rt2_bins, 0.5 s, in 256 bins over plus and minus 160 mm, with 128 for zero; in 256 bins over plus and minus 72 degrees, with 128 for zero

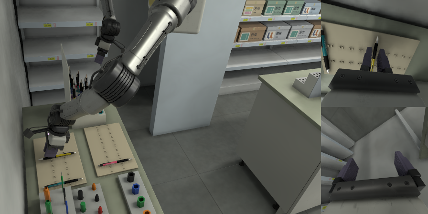R 303 -220 143, 31 -4 -95, 13 99 0, 94. L 465 382 48, 33 10 -94, 28 -96 0, 17. Base. Camera 249 1186 871, -17 -79 -59, -98 12 12

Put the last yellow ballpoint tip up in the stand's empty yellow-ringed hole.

0 128 128 128 128 128 128 0 128 127 114 128 128 129 209 128 128 128
